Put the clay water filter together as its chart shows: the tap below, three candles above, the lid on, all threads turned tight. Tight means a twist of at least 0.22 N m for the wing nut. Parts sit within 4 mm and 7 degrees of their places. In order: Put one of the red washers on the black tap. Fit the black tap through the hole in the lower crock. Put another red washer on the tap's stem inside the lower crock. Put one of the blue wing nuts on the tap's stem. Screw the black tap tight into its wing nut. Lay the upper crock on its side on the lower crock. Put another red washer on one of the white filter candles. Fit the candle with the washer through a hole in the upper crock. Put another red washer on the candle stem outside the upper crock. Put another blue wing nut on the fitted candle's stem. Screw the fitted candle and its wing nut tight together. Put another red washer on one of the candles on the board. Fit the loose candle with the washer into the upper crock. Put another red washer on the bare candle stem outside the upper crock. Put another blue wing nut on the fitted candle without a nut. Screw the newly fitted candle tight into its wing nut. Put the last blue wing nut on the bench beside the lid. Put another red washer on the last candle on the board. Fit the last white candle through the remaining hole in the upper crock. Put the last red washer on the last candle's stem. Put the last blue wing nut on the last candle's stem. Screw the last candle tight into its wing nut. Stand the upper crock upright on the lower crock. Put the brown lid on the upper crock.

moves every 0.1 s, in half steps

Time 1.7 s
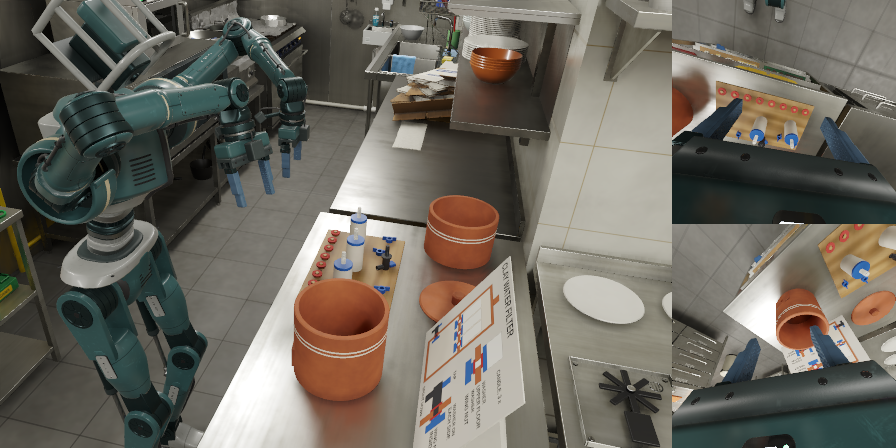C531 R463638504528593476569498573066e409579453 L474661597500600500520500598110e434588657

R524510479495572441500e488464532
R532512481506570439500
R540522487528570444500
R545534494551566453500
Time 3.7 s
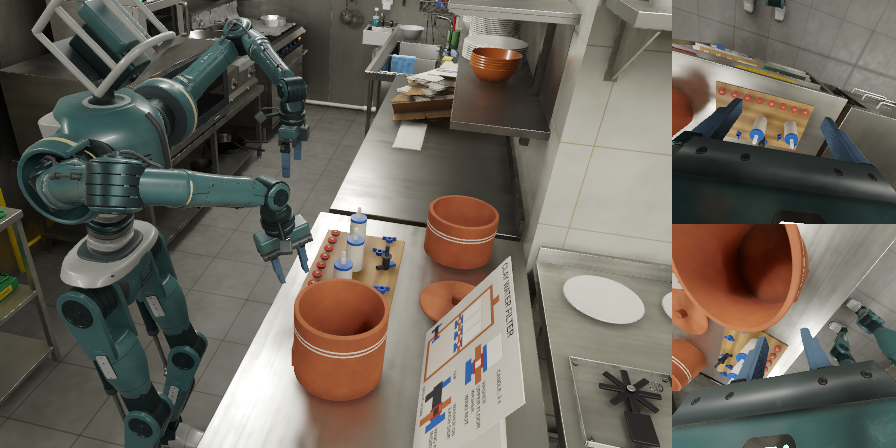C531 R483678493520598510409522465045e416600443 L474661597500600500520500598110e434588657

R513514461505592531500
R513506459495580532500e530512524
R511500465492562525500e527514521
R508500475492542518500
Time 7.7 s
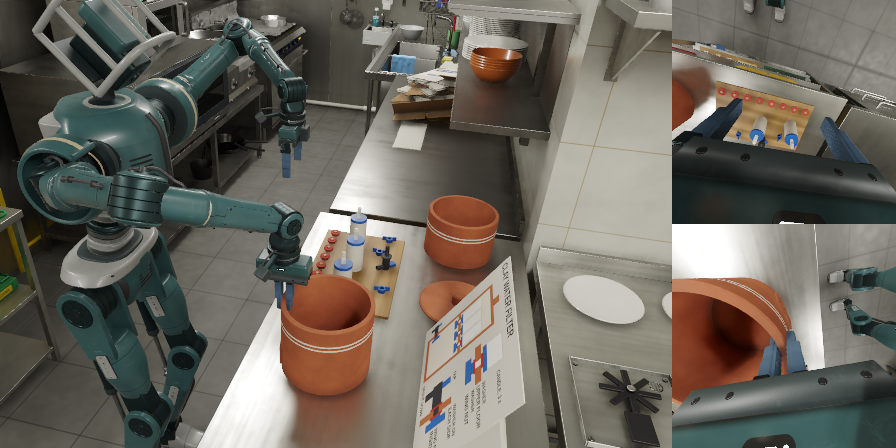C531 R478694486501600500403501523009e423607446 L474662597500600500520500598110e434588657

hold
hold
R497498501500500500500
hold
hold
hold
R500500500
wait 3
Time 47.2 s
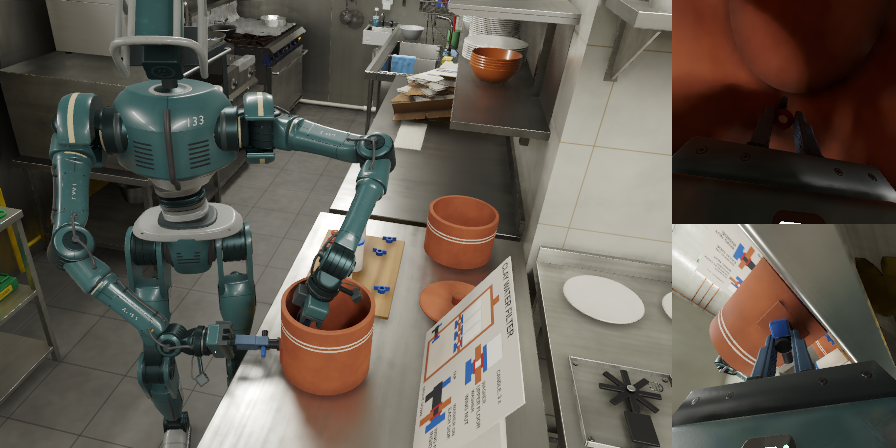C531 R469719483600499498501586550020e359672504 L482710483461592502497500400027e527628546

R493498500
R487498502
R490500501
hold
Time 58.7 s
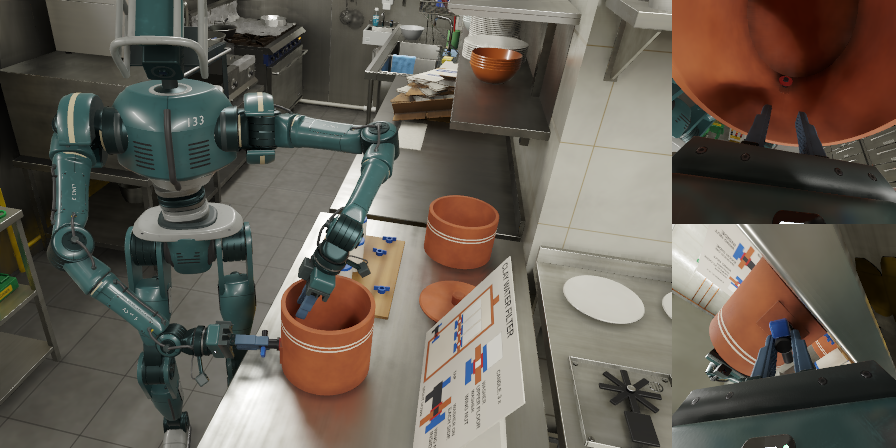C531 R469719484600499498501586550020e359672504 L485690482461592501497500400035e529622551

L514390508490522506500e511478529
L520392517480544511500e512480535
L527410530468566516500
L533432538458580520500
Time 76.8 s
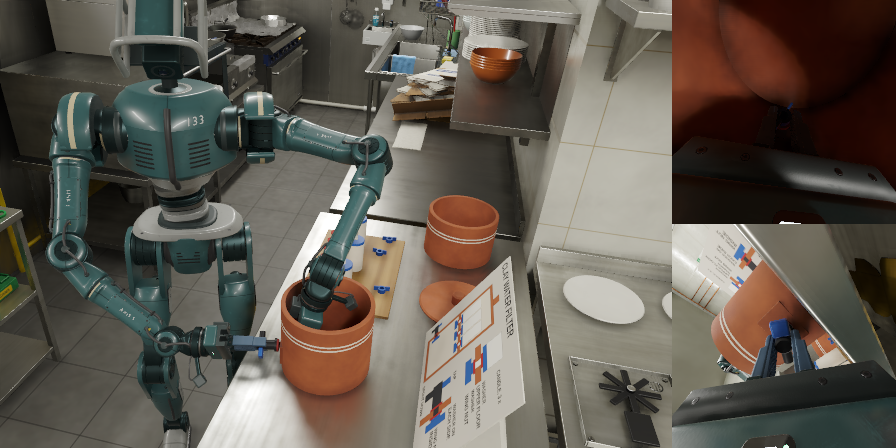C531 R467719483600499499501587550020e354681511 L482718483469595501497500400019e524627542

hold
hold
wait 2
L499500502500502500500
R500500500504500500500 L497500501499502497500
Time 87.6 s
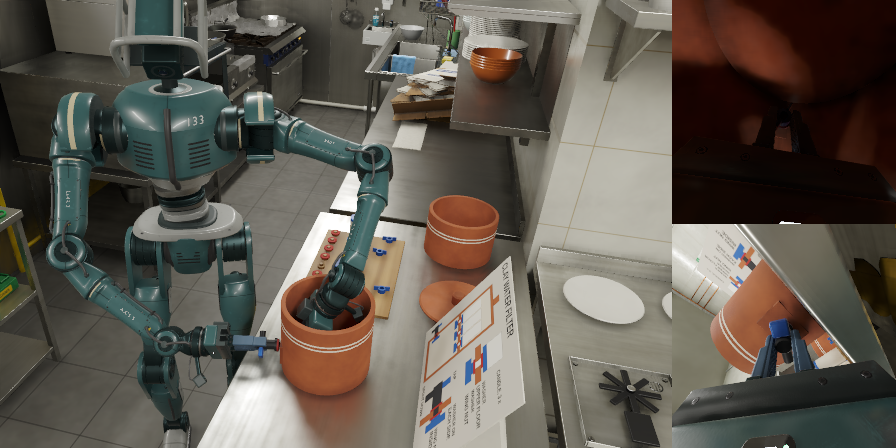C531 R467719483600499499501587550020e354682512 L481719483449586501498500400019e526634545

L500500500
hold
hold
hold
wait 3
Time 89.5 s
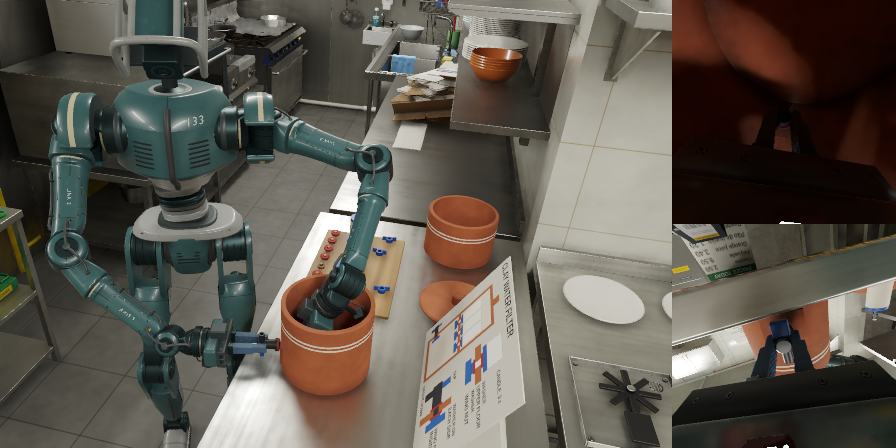C531 R468719483600499498502500600020e355678508 L481719483448585502497500400019e526635546

hold
R497502501500498500500
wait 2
L504500498499500490500
L504498498499500481500
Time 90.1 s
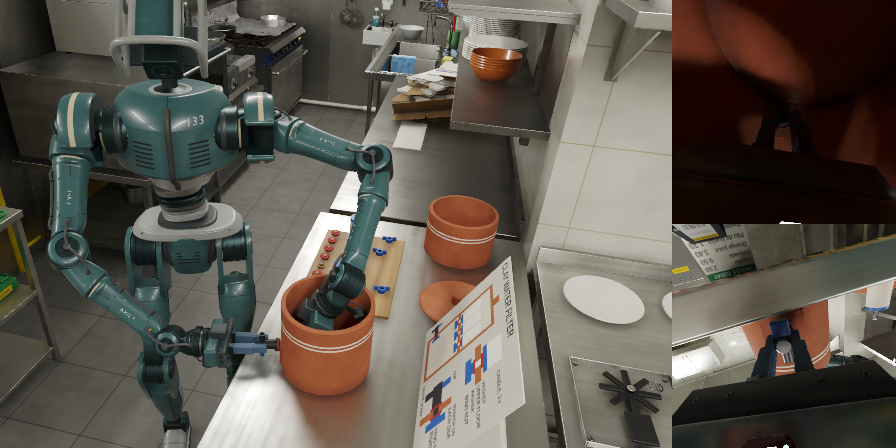C531 R468719483600499499501500600020e355678508 L481719483448586502497500400019e526634545

L505498499499500478500
L506498497499500478500
L505498496499500486500
hold
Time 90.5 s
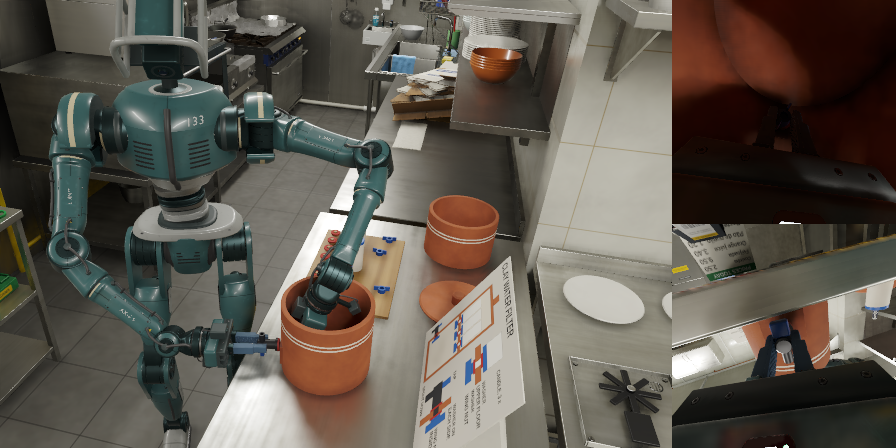C531 R468719483600499499501500600020e355678509 L481719483461592501497500400019e526631544

L504500498
hold
hold
R497500501547498502500
R497502501597498501500e506478482
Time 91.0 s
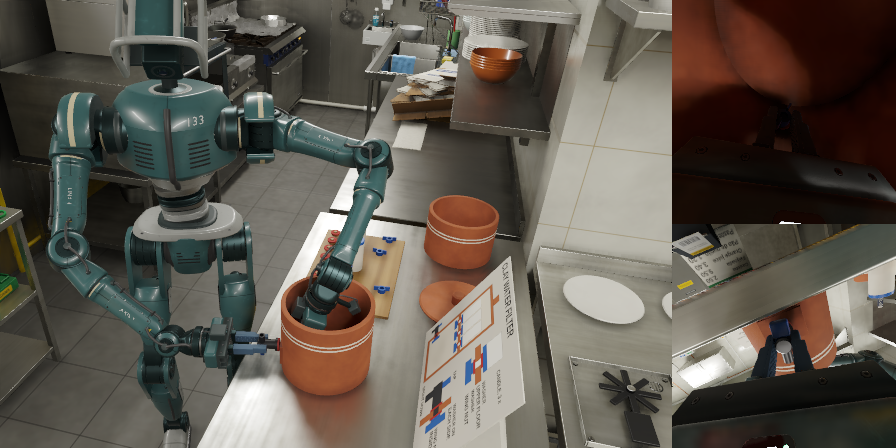C531 R468719483600499498501476597020e355678508 L481719483461592502497500400019e526631544

R497502501616498500500
R497502501617498499500
R497502501618498500500
R497502501618496500500
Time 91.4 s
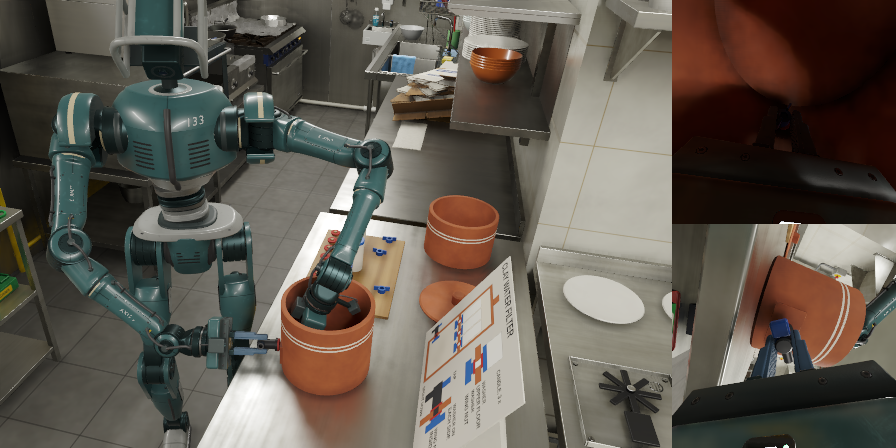C531 R468719483600499498500416554020e357674506 L481719483461592502497501400019e525631544

R497502501618496500500
R497502501618498500500e512480488
R497502501619498498500
R496504502619496498500 L504500498
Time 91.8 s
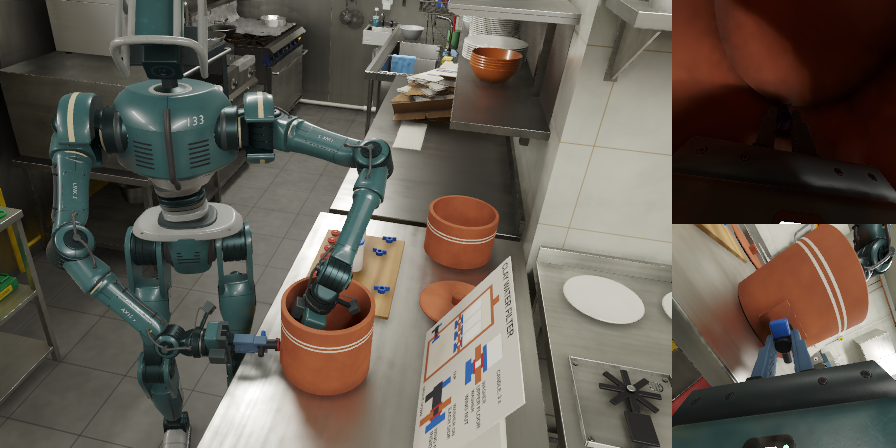C531 R468719483600499498498408460020e359671504 L481719483462592502497501400019e525631544

R496504502619496498500
R496502502609498499500e510484492
R496502502570498499500
R497502501528498500500
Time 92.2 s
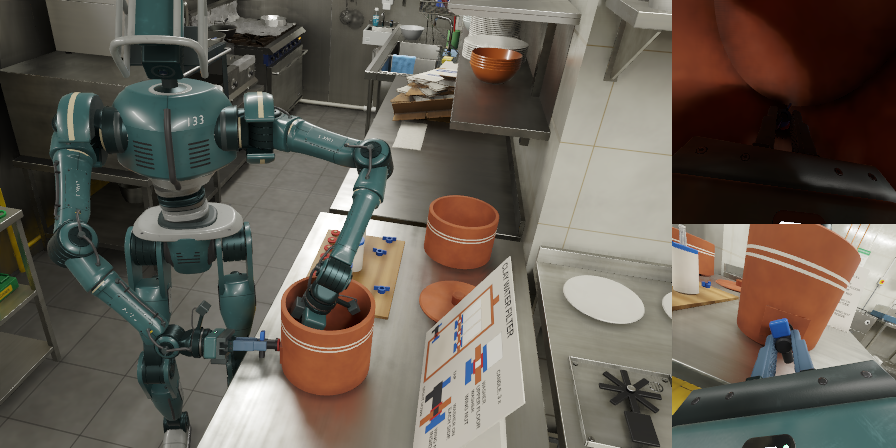C531 R468719483600499498498449414020e361668503 L481719483462592502497500400019e525630543

hold
hold
R500500500500500500500
hold
hold
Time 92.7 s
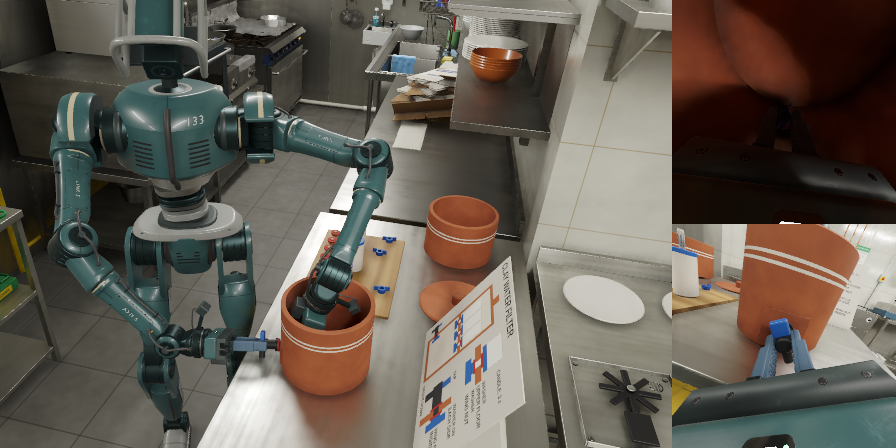C531 R468719483600499498497451413020e362669503 L481719483462592501497500400019e525630543

hold
R500500500500500500500
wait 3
R500500500500500500516
hold
hold
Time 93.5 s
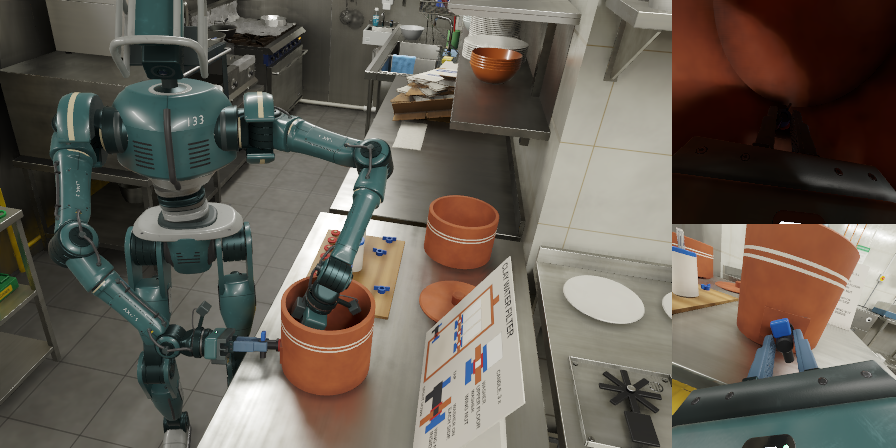C531 R468720483600499497497451413026e362669503 L481719483462592501497500400019e525630544

hold
hold
R486500501500498500500
R467500501
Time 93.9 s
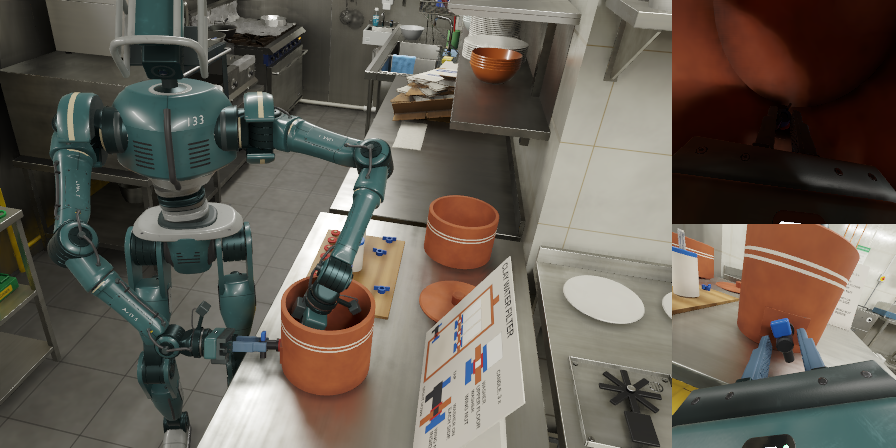C531 R467719483600499498498451413036e361668503 L481719483462592501497500400019e526630544

R462500501471500502500
R471498502426502503500
R484498504396502504500
R494500503387500503500e482508503
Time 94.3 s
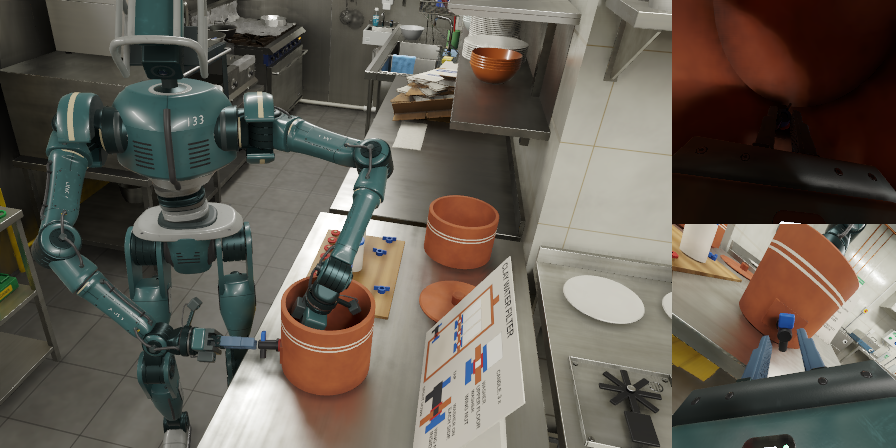C531 R461719484600500497498417444036e352669502 L481719483462592501497500400019e525630544

R498500499387500503500
R501500498387500503500
R500500500387500503500
R500500500387500503500e492512509
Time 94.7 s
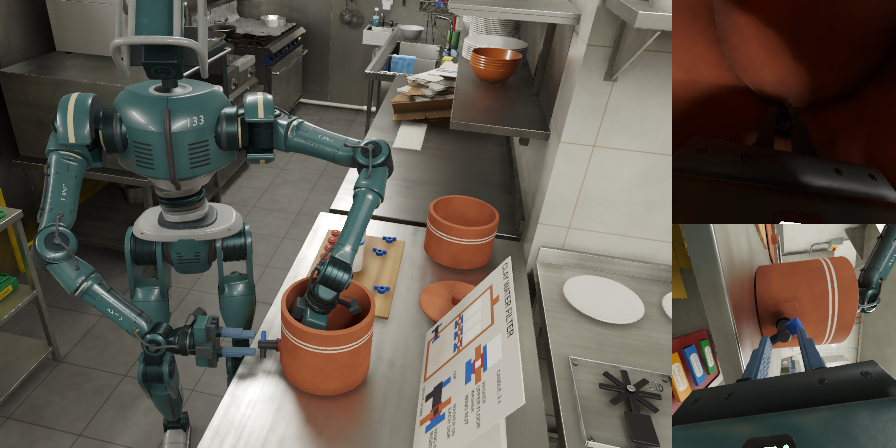C531 R461719484600500497500401513036e350672503 L481719483462592501497500400019e526630544

R499500502387498503500
R500500500387500503500
R500500500385500502500
R500498500387500503500
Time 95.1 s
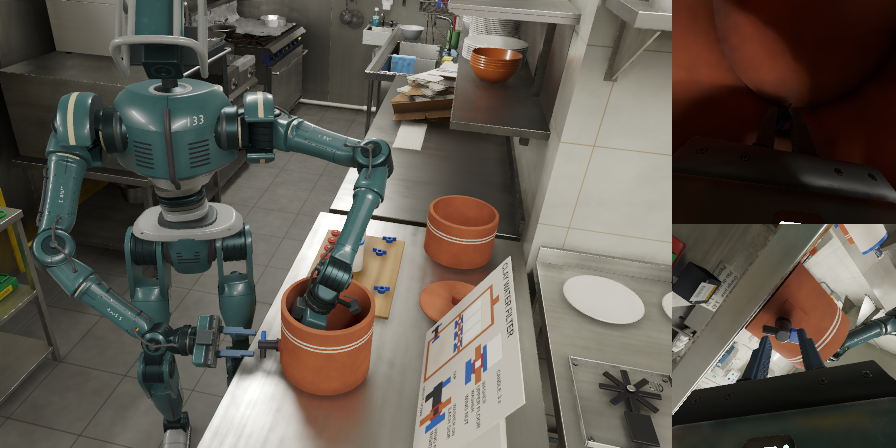C531 R461719484600500498502453588036e348676506 L481719483462592501497500400019e525630544

R498500499387500503500
R500500500387500503500e495516513
R500500500388500502500
R500500500388500502500
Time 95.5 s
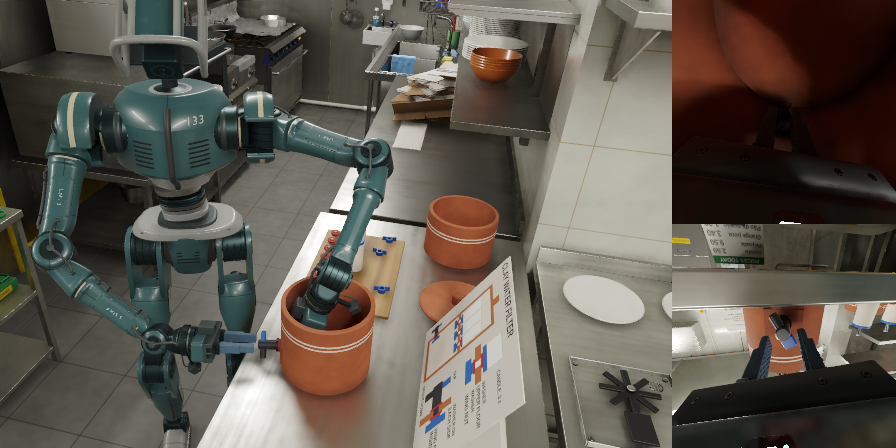C531 R461719484600500498502534594036e347679509 L481719483462592501497500400019e525630544

R500500500387500503500
R500500500387500503500
R500500500387500503500
R500500500388500502500e498516515
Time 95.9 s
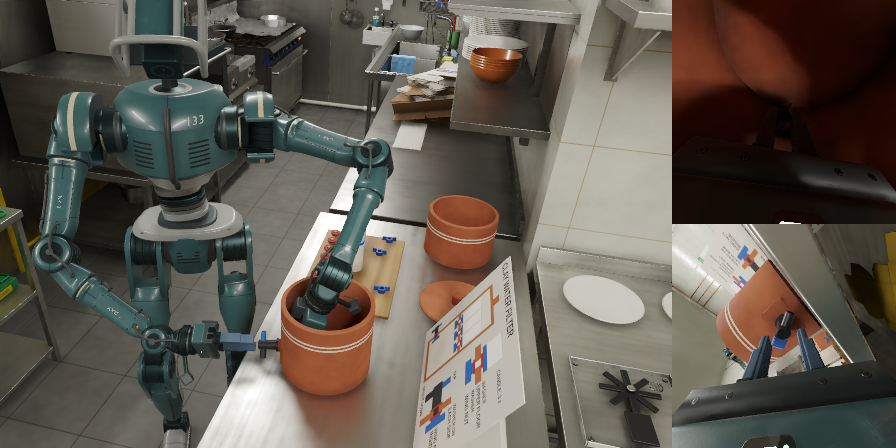C531 R460719484600500498500593538036e346684513 L481719483462592501497500400019e525630544

R500498500388500502500
R500500500387500503500
R500500500387500503500
R502500501388500502500
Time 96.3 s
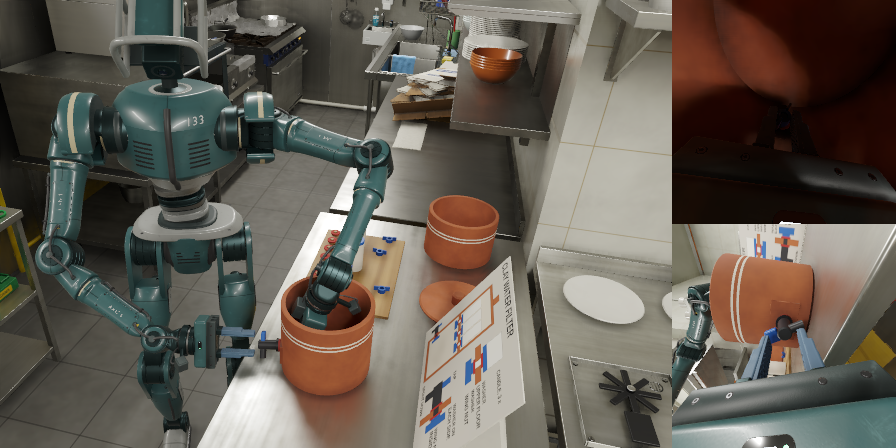C531 R460719484600501498498590456036e345687517 L481719483462592501497500400019e525630544

R502498501388500502500
R500498500388500502500e503514518
R500500500387500503500
R500502500387500503500
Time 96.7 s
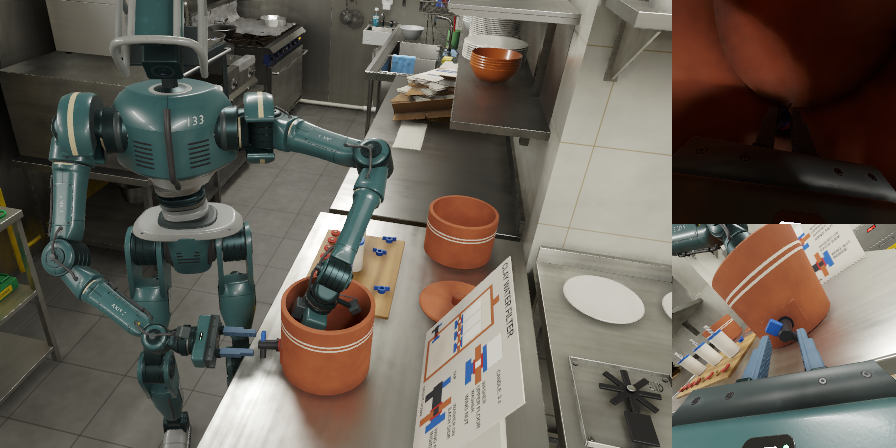C531 R461719484600500498498528404036e346691521 L481719483462592501497500400019e525630544

R500500500388500502500
R500500500388500502500
R500500500417500503500
R501500498461500500500
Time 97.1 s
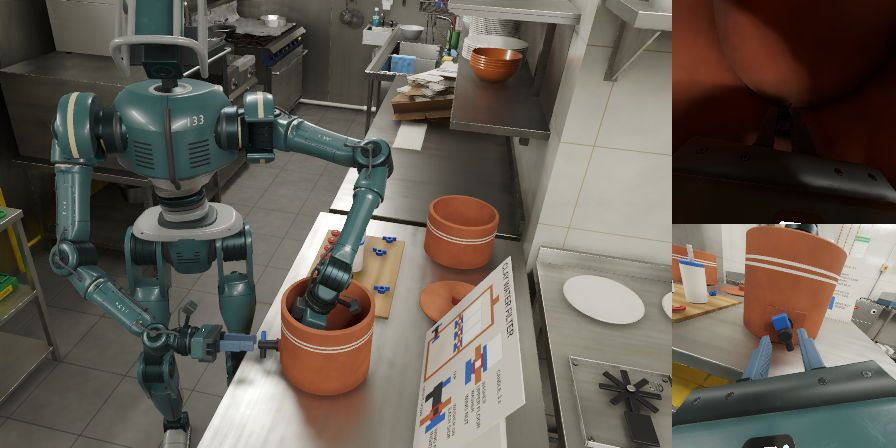C531 R461719484600500498498454411036e348694526 L481719483462592501497500400019e525630544

R500500500491500499500
R500500500
hold
hold
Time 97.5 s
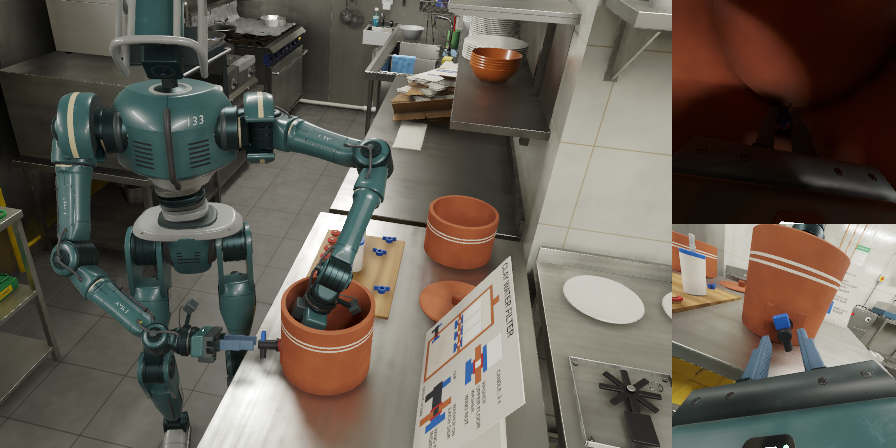C531 R461719484600500498498450413036e348694526 L481719483462592501497500400019e525630544

R515502497503500499500
R530504497505500499500 L502500501
R536502498
R529502498
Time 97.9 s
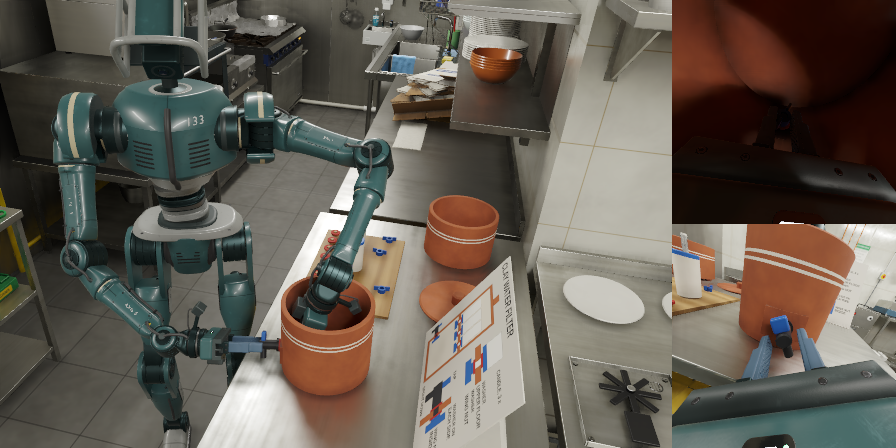C531 R466720483600499498498453412036e354693526 L482719483462592501497500400019e526630544

R516500500
hold
R502500501
R500500500500500500464
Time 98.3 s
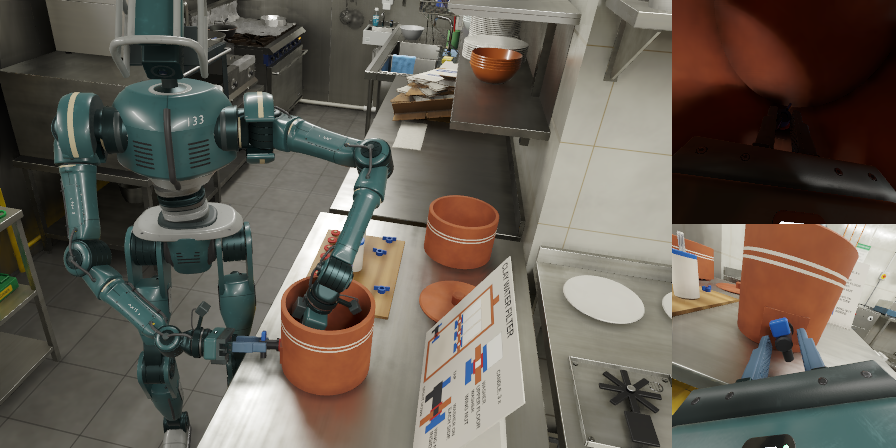C531 R468720483600499498498453412036e356693526 L482719483462592501497500400019e526630544

R500500500
hold
hold
hold
hold
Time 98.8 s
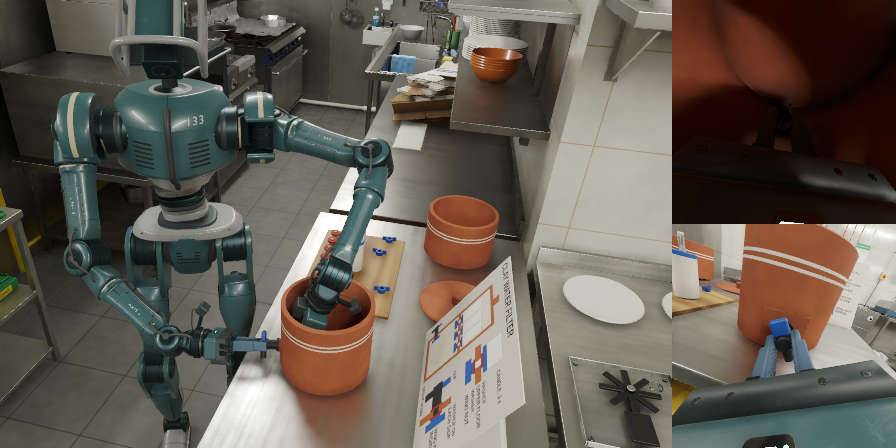C531 R468720483600499498498453412020e356693526 L482719483462592501497500400019e526630544

hold
hold
R500500500547500499500e495492485
R500500500593498499500
R500500500612498498500
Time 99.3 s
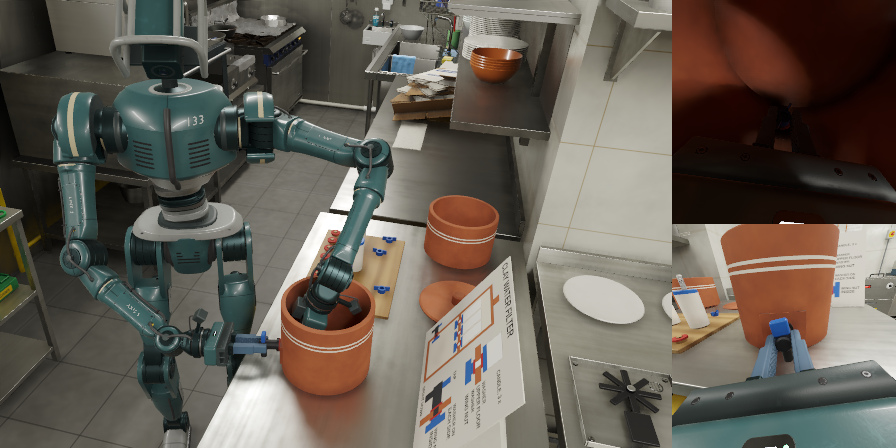C531 R468720483600500498498484401020e355691523 L482719483462592501497500400019e526630544

R500500500613500497500
R502500501612500498500 L500500500
R500500500612498498500
R500500500615500498500
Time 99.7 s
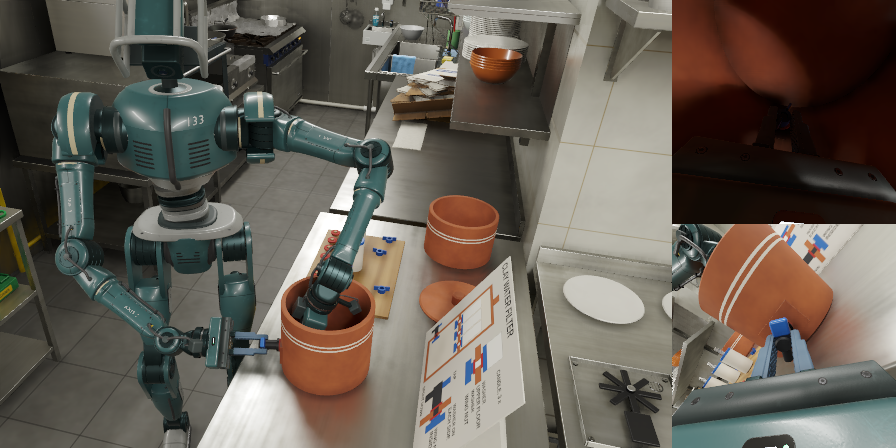C531 R468720483600499498499570429020e354689520 L482719483462592501497500400019e526630544

R500500500615500498500
R500500500612500498500e497482477
R500500500612500498500
R500500500612500498500
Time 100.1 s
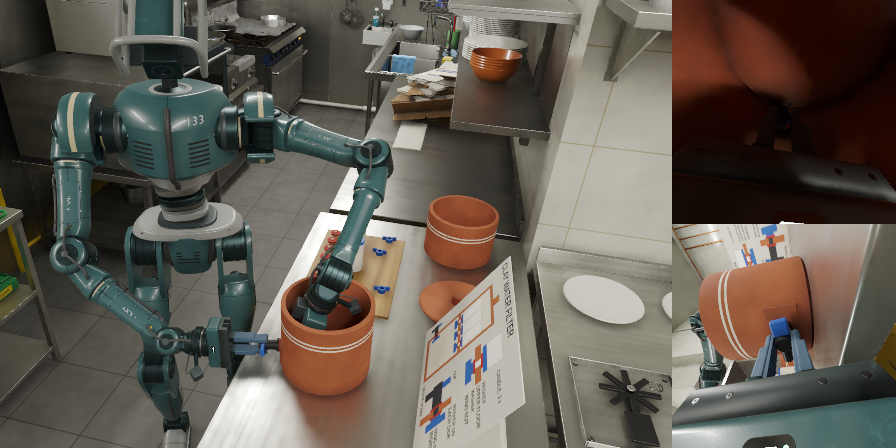C531 R468719483600499498501600505020e354686516 L482719483462592501497500400019e525630544

R500502500614500499500
R500502500612498498500
R500502500612500498500 L498500499
R500502500614500499500
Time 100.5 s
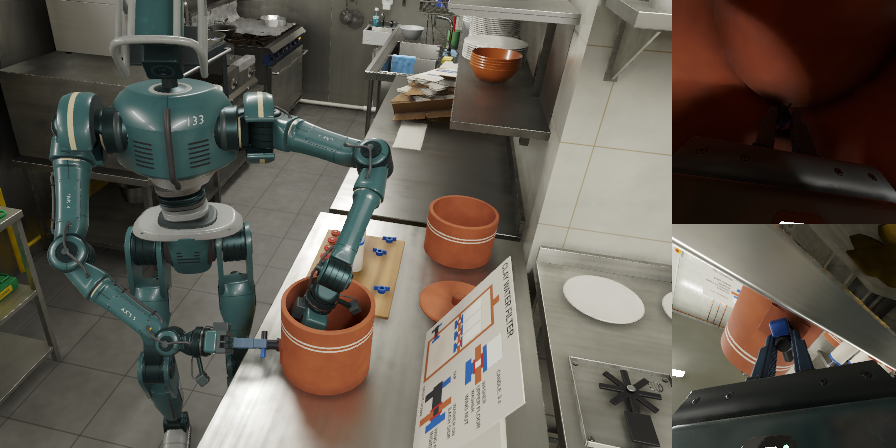C531 R468719483600499498502571570020e354683513 L481719483462593501497500400019e525630543

R500502500614498499500
R500502500614498499500e506476478
R502502501614498499500
R502502501614498499500
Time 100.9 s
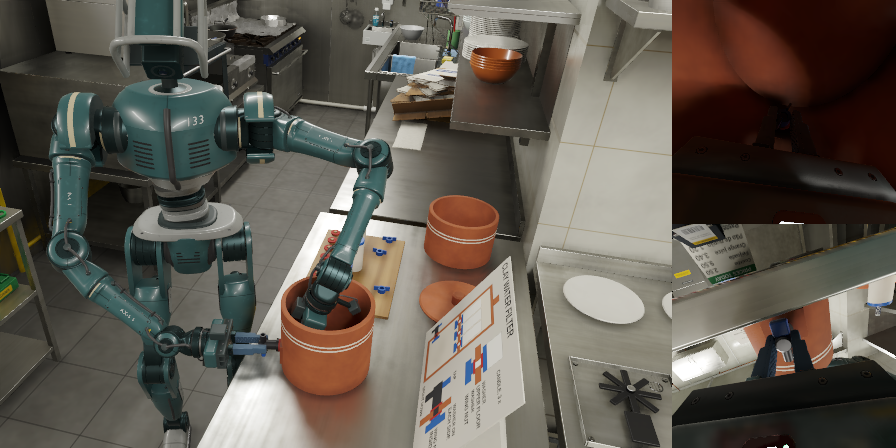C531 R468719483600499498502485599020e355679509 L481719483462592501497500400019e525630543

R502502501613498501500
R502502501614498499500
R501502503614498499500
R501502503614498499500
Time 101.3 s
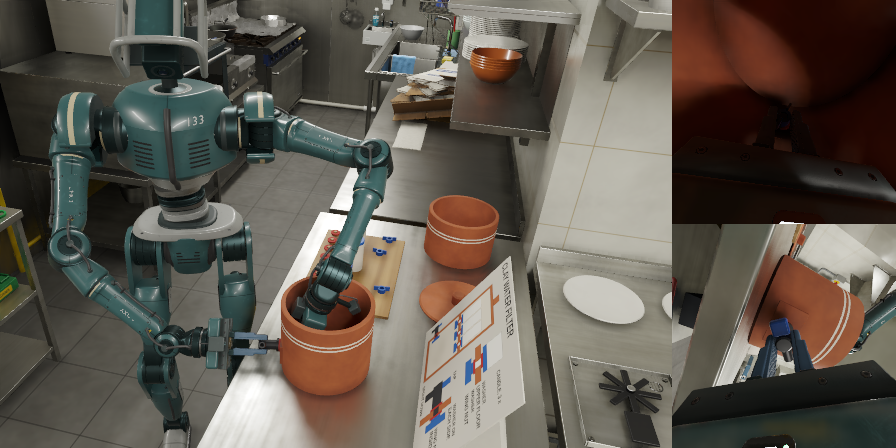C531 R468719483600499498500416555020e356676507 L481719483462592501497500400019e525630543

R501502503614498499500 L500500500
R502502501612498498500e514480487
R502502501612498498500
R500502500614498499500
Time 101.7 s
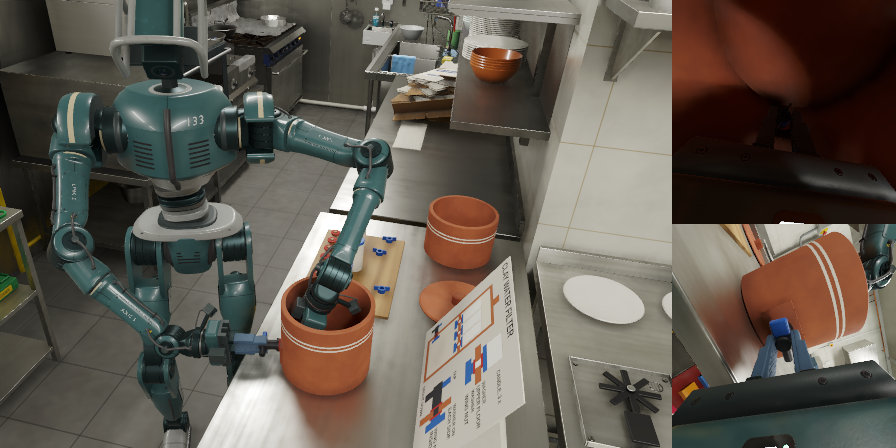C531 R468719483600499498498403475020e359672505 L481719483462592501497500400019e525630544

R499502502614498499500
R499502502614498499500
R501502503605498499500
R500502500566500499500
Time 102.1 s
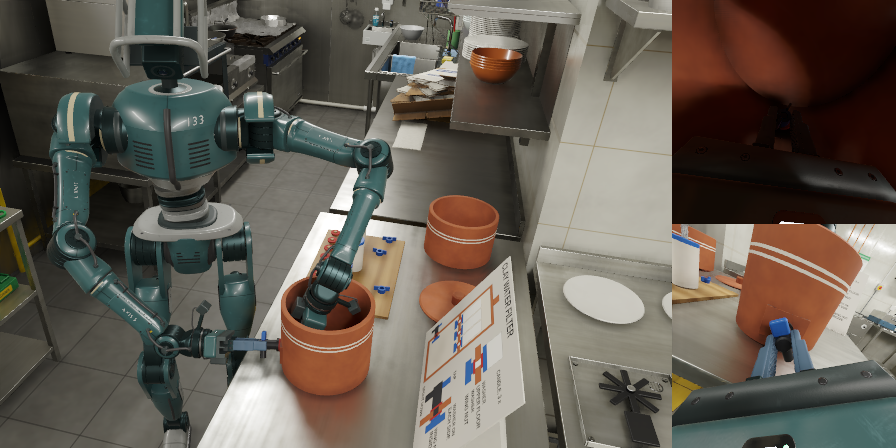C531 R468719483600499498498449414020e360670504 L481719483462592501497500400019e525630544

R500500500525500501500
hold
hold
R500500500500500500516
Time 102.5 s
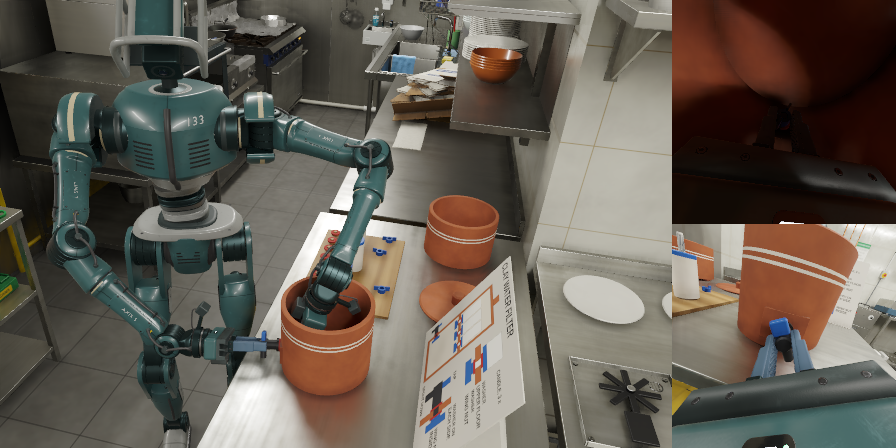C531 R468719483600499498498453412020e360670503 L481719483462592501497500400019e525630544

hold
hold
R500500500
R496500500
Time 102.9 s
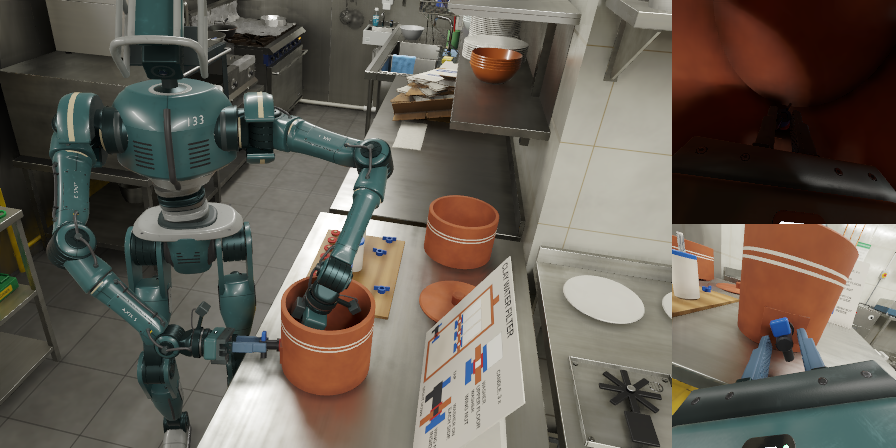C531 R468720483600499498498453412036e360670503 L481719483462592501497500400019e525630544

R481500501e487490490
R467500501493498500500e472488488
R467500501454500503500e466496491
R474498501412502504500
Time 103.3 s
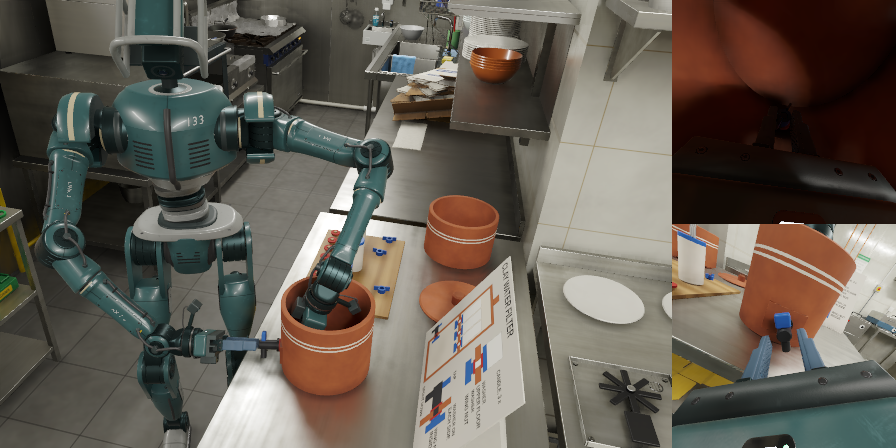C531 R462720483600500498499434425036e355669502 L481719483462592501497500400019e526630544

R487498502390500503500
R497500501387498503500
R500500500387500503500
R500500500388500502500
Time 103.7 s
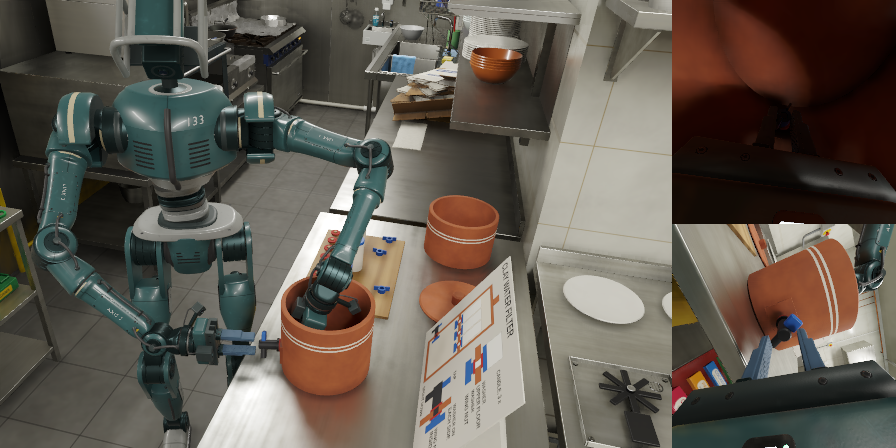C531 R461719483600500497500400498036e350672503 L481719483462592501497500400019e525630544

R500500500388500502500e492514509
R500500500387500503500
R500500500387500503500
R500500500387500503500
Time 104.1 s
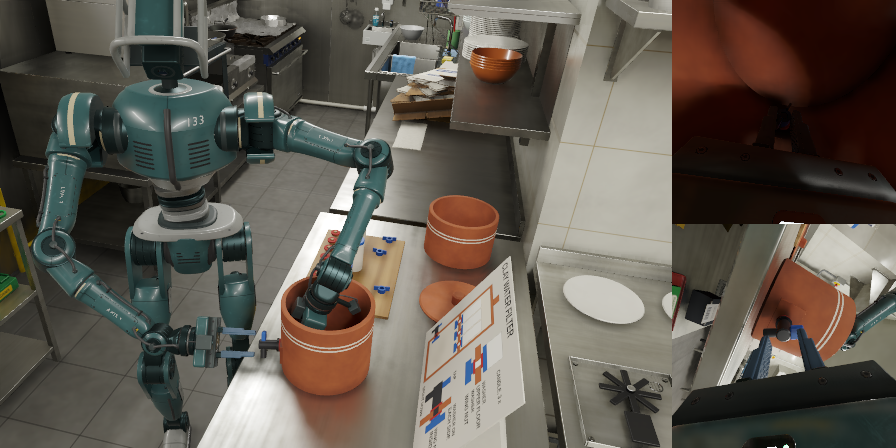C531 R461719483600500497502432573036e348675506 L481719483462592501497500400019e526630544

R500500500385500502500
R500500500387500503500
R500500500387500503500
R500500500389500504500e496512511
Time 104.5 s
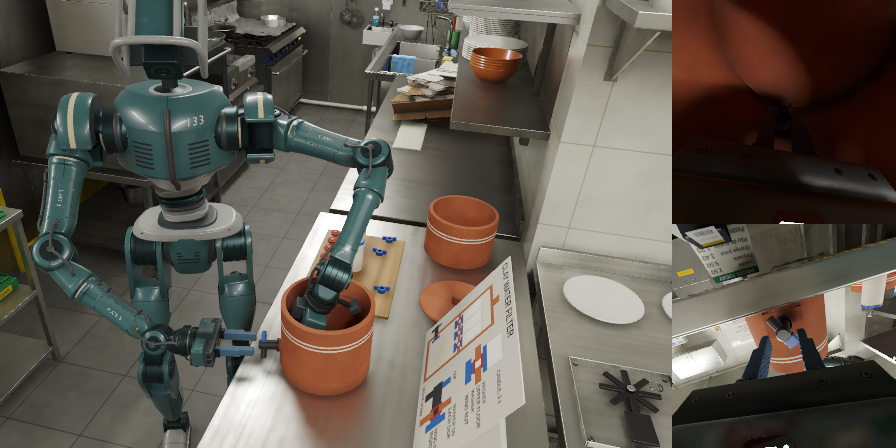C531 R461719483600500497503498600036e347680509 L481719483462592501497500400019e526630544

R500500500387500503500
R500498500387500503500
R500500500387500503500
R500500500388500502500
